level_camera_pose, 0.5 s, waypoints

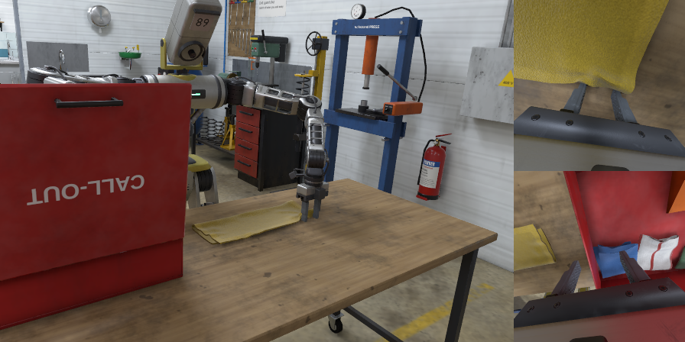R -294 391 1075, 1 100 0, -79 1 -62, 71. L 216 559 1359, 0 100 0, 79 0 62, 46. Base. Camera 573, 1 28 96, 100 -5 0
R427598519501600500421501438071 L554640590500600500579500562046 B500500500

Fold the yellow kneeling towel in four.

hold
